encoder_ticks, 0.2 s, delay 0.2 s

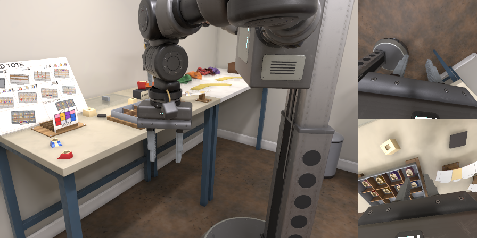R joints 102 53 -115 92 -74 7 -18, 523 -441 132, 0 0 -100, -55 -83 0, 36. L joints 113 72 -119 133 -80 0 58, 352 433 152, 0 0 -100, 100 -1 0, 46. Torso joints 752. Base. Camera 287 959 425, 7 -94 -33, -100 -7 1
3209,2647,738,3096,1204,2123,1846,36,3333,2868,690,3559,1138,2049,2711,46,752,0,0,2048

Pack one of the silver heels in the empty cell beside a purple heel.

3209,2648,738,3098,1204,2122,1847,36,3333,2868,691,3560,1138,2049,2712,46,752,0,0,1891
